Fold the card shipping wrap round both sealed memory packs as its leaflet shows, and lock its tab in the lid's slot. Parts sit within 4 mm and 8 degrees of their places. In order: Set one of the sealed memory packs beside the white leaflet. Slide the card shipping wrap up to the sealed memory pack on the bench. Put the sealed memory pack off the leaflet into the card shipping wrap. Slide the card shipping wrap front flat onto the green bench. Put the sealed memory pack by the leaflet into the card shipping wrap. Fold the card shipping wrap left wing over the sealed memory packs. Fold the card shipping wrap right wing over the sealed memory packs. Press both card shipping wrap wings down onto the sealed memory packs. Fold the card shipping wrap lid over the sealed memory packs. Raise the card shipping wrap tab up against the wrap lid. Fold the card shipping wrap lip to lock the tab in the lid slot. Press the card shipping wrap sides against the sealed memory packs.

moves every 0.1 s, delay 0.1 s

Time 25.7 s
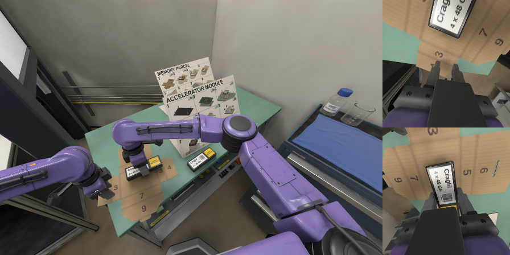C544 R444631319501600499456501590051e528573313 L416635296503600503559501419016e369551230

L453498497498517503500
hold
hold
hold
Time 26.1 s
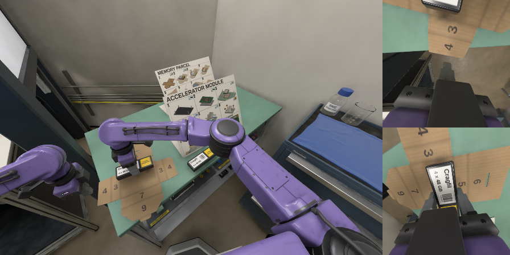C544 R438630319500600500459501591051e521573310 L400634295501600500541500409000e365560220

hold
hold
hold
L500500500
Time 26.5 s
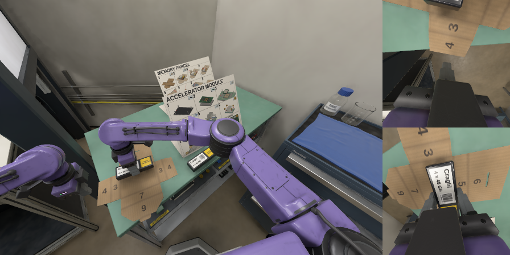C544 R438630319500600499459501591051e521573310 L399634295500600500540500408000e365559220

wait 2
R500508500501501500500 L500505501
R500516501 L500511502
R500522501 L501518503500501500500
R500521502500501500500 L501523504
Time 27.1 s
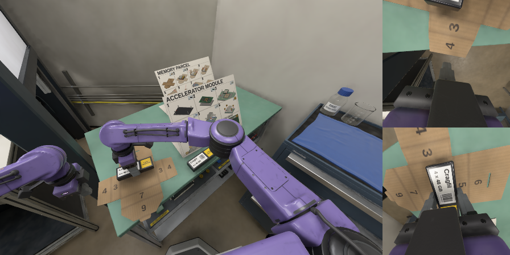C544 R438633319500600500460500592051e521574310 L399636295500600500540500408000e365559221

R500517501 L500523503
R500514500 L500520501
L500513500
R500504500500500500512
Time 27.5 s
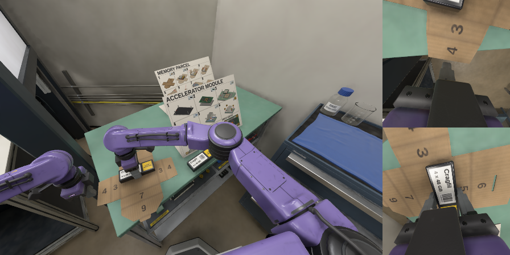C544 R438639319500600500461500592051e521576310 L399643296500600499540499408000e365559224

hold
hold
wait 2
R501494499
R502488500
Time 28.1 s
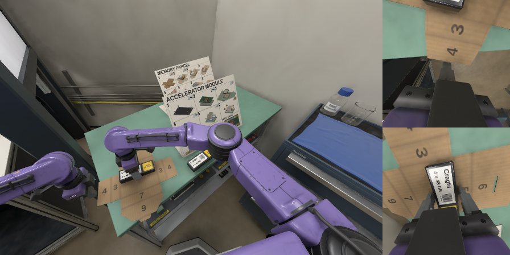C544 R438640319500600500461500592063e521577310 L399644296500600500540500408000e365560225

R508480500e510493505
R516477501500498500500e518490509 Le499502498
R533481502500496500500e535490515
R550488504500494500500e549491519
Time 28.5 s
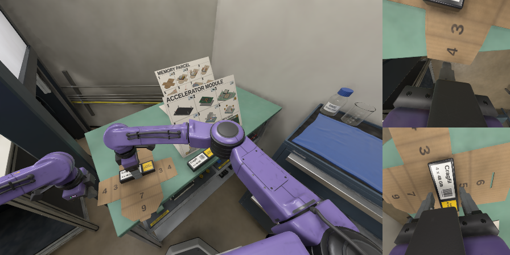C544 R440635319500600500460500592063e523575311 L399644296500600500540500408000e366560225

R562493505500493500500e563495520
R568496505499492500500e568499517
R570497505499491500500e568500512
R570499506499491499500e568500506 Le500500500
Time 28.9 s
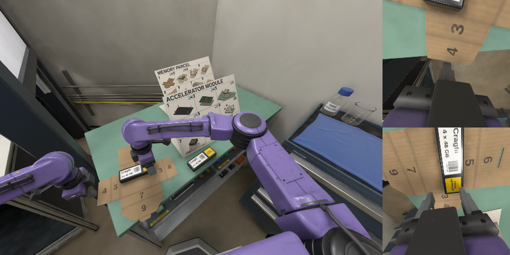C544 R456631321499600501454499589063e541573317 L399644296500600500540500408000e365560224

R569499508500492499500e566502501
R568499512500493499500e564502496
R567498517500493499500e562504492
R566499521499493499503e559504488
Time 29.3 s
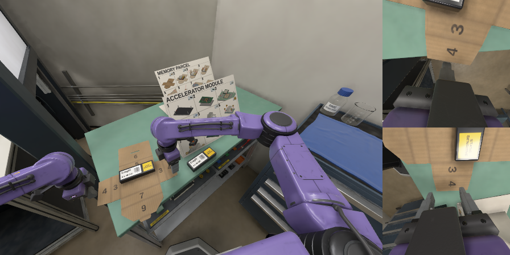C544 R478631323499600501446499584063e563573318 L399644296500600500540500408000e365560225

R565500525499494499500e558504484
R563502526499495499512e553506482
R553505524500496499500e544509483
R541509519500497499500e531508486
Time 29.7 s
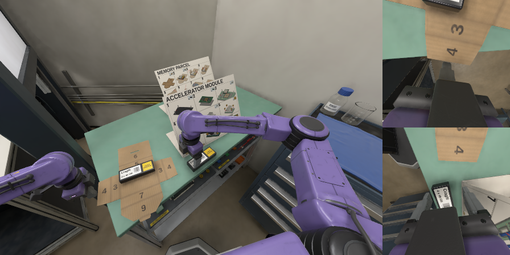C544 R499630330499600500440499580078e581574314 L399643296500600500540500408000e365560224

R525509511
R513506506500499499500
hold
hold
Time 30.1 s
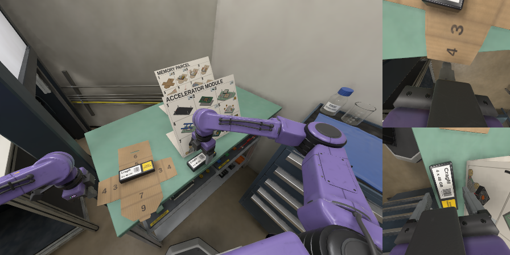C544 R509633335500600500438500579078e589577310 L399644296500600500540500408000e365560224

hold
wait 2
R500507500
R500514500500500500490
R500520500
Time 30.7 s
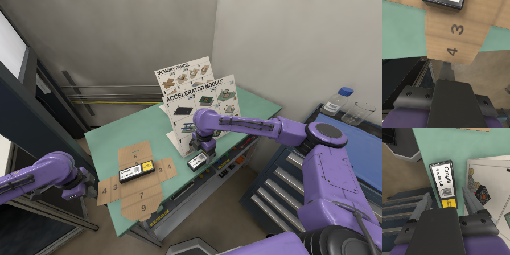C544 R510633335500600500438500578078e590577310 L399644296500600500540500408000e365560225

R500520501
R500515500
R500508500
hold
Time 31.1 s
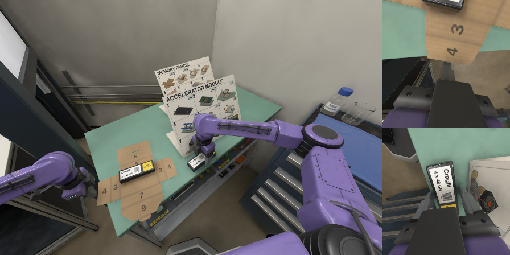C544 R510639336500600500438500578068e589579310 L399644296500600500540500408000e365560224

hold
R500500500500500500475
hold
hold
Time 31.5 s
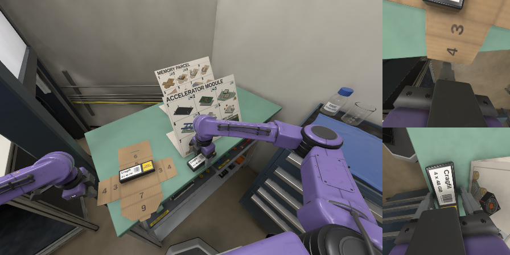C544 R510640335500600500438500578056e589580310 L399644296500600500540500408000e365560225

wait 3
R500498500
R500491500
R499482500e500496500
R493474497500501500500e496491503
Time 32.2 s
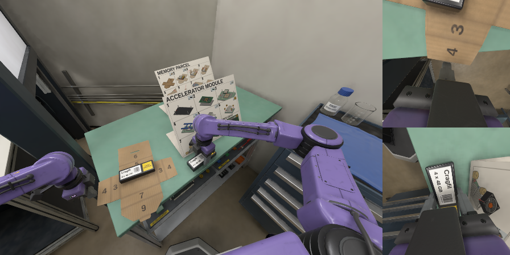C544 R510639335500600500438500578051e589579310 L399644296500600500540500408000e365560224

R485471492500502500500
R468478484500504500500
R454486477500505500500
R442494472500506500500e451492518
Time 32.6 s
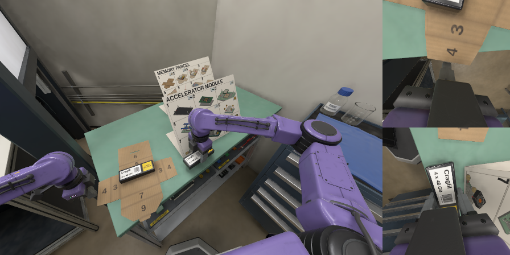C544 R504631333500600500440500580051e586576312 L399644296500600500540500408000e365560225

R437498469500507500500
R435499468500508501500
R436500467500508501500e440492509
R436500467500508501500e437493505
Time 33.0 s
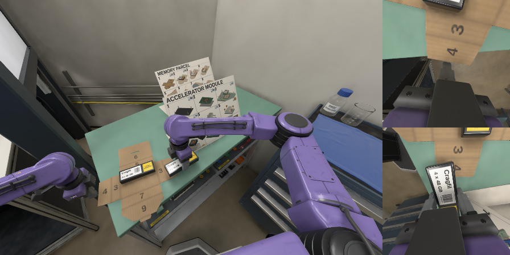C544 R484631323501600500447500585051e570573317 L399645296500600500540500408000e365560225

R435500467500507501500e437497501
R435499468500507501500e434495496
R435500467500507501500e435498492
R435500467500508501500e435498487
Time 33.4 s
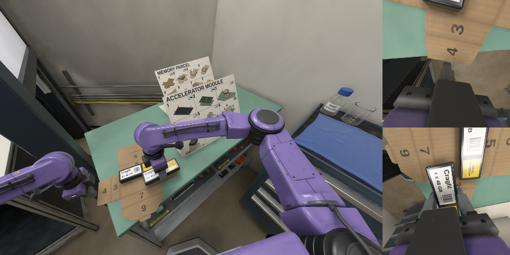C544 R463630313501600500454500589051e549570318 L399643296500600500540500408000e365560225

R438499469500507501500e438498483
R455500477500505501500
R475500487
hold
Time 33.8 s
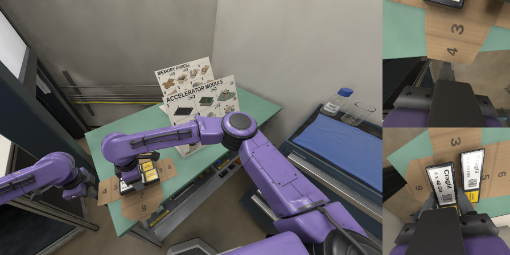C544 R445631304501600500460501592051e530570314 L399644296500600500540500408000e366560225

hold
hold
hold
hold
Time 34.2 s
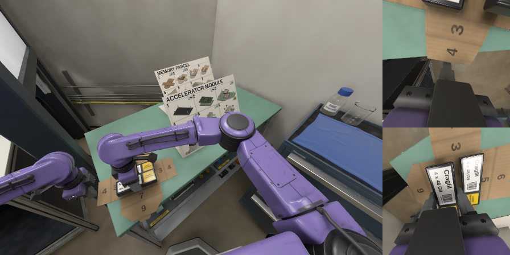C544 R444631303500600500461500592051e527570313 L399644296500600500540500408000e365560224

R500508501
R500516501
R501521501501501500500
R500521500
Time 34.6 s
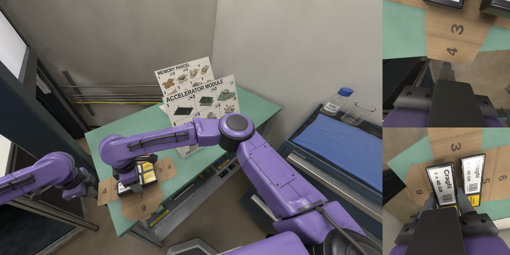C544 R444633304500600500461500592051e527571313 L399644296500600500540500408000e365560225

R500517499e498511500
R500514499500500500500
hold
R501504500500500500510
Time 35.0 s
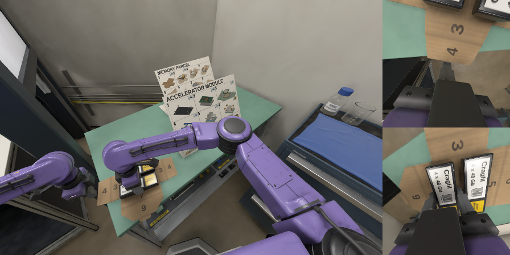C544 R444639303500600500461500592051e527573313 L399643296500600500540500408000e365560224

R501501500500500500508
R500500500501500500500
R500497500507500503500
R500495500514500506500
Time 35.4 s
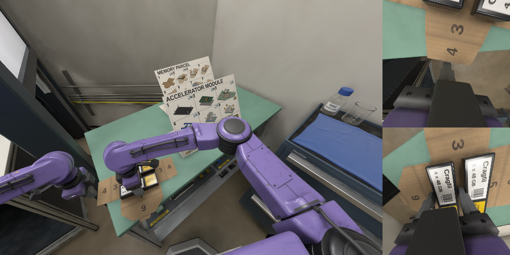C544 R444639304500600501461499592059e527574313 L399643296500600500540500408000e365560224

R500492500520500509500e507485502
R500491500521500509500
R499492504516500507500
R497496509
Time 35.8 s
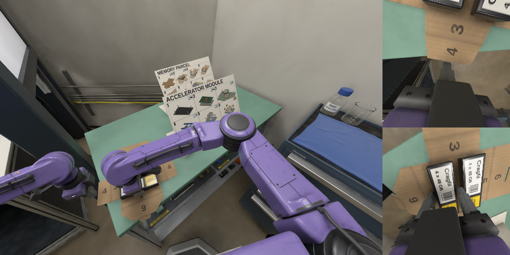C544 R444637304491597521462477590059e529570314 L399644296500600500540500408000e365560225

R496499511
R496500510
hold
R499499502
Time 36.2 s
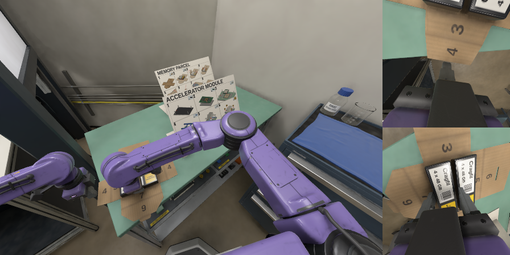C544 R443637307489596526463472589059e529569313 L399644296500600500540500408000e365560224

R500492501
R500484501e502494500
R500478501e503492500
R500477500
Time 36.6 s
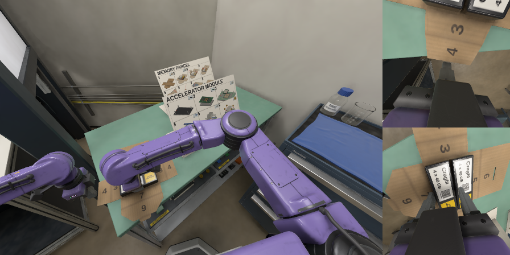C544 R443634307489596526463472589059e529568313 L399644296500600500540500408000e365560225

R500483499
hold
hold
R500499500
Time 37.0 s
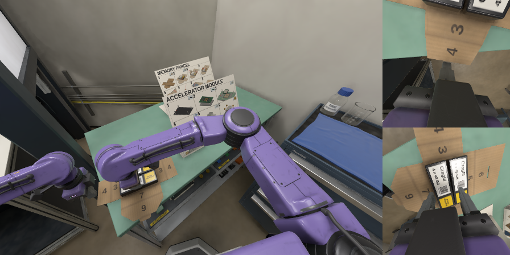C544 R443629307489596526463472589059e529565313 L399644296500600500540500408000e365560225

hold
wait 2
R509501504498509501500
R519502509496520502500
R529502514494531502500e520490505
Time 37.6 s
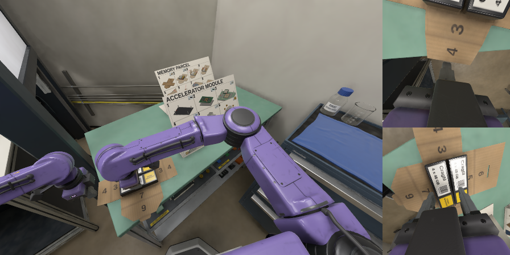C544 R444629307490596525466473590059e530565313 L399644296500600500540500408000e365560225

R535503516493537502493e526489506
R538503517492541503500e528491506
R539503517492542503486e529489505
R539503517492543503500e530490504
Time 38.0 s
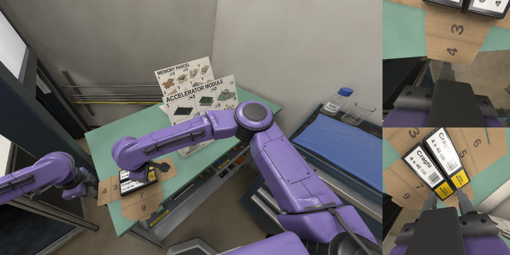C544 R455630312496598521506480598043e537562315 L399644296500600500540500408000e365560225

R539503517492543502491e532490503
R539503517492543502500e532491502
R538504517492543503491e533492501
R537503517492542503500e534493500
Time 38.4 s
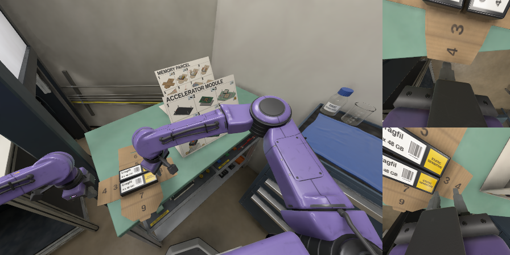C544 R467631318501599513551489585025e547559316 L399644296500600500540500408000e365560225

R537504517492542503491e534495499
R535506515492539502500e532498499
R530510514493535502493
R521520509495524501500
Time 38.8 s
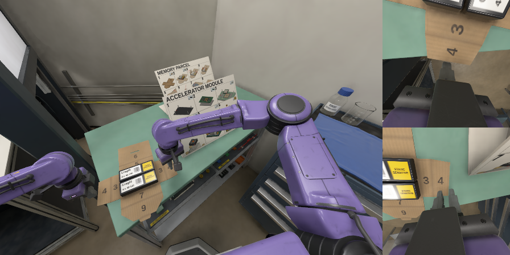C544 R479632323501600503584498554008e558557316 L399644296500600500540500408000e365560225

R512527505498514501492
R505529502
R502524500
R500514500500500500500e500509502
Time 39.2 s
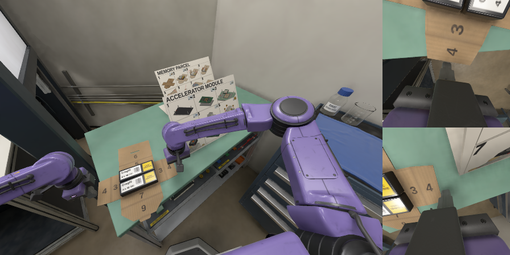C544 R483640325500600500592500539000e562559316 L399644296500600500540500408000e365560225

hold
R500502500
hold
hold
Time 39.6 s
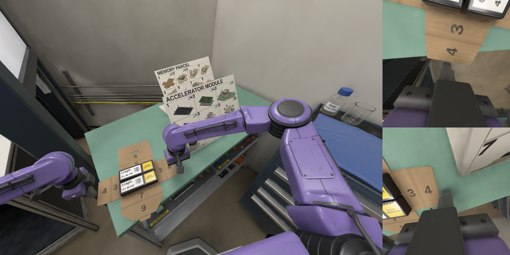C544 R483642325500600500592500539000e562561317 L399644296500600500540500408000e365560225

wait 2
R498502499 L502500501
R497501499 L503500502
R495501498 L505500503
R493500498 L505500503
R493498498
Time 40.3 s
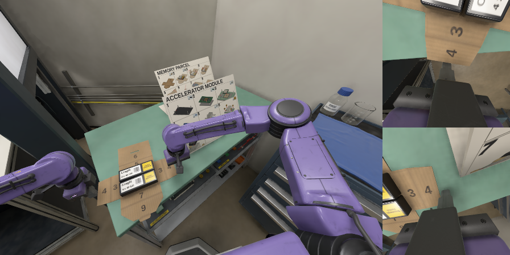C544 R482642325500600500592500539000e561561317 L399643296500600500540500408000e365559225

R495496499
R498494499
R499493499
R500496500
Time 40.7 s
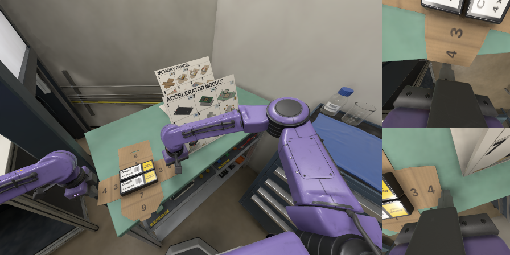C544 R481642325501600500592499539000e560560317 L400643297500600500540500408000e366559226

R502500501
R502504501
R501506500
hold
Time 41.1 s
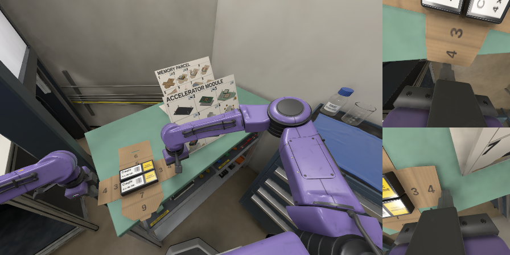C544 R482641325500600500592500539000e561560317 L400643297500600500540500408000e366559227

R498502499 L500498500
R497495499499500502500 L501492500501500498500
R496489499498500505500e509502500 L501485501503500495500
R495483498497500508500e516502499 L503480501504501492500
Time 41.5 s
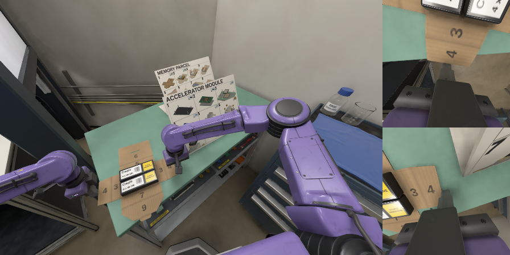C544 R482642324500600500592500539000e561560317 L400643297500600500540500408000e366559226

R494480497496500510500e517504499 L505478502505501490500
R492478496495500511500 L508478503504500489500
R489476495495500512500 L510477505505500488500
R486476494494500513500 L513477506505500488500
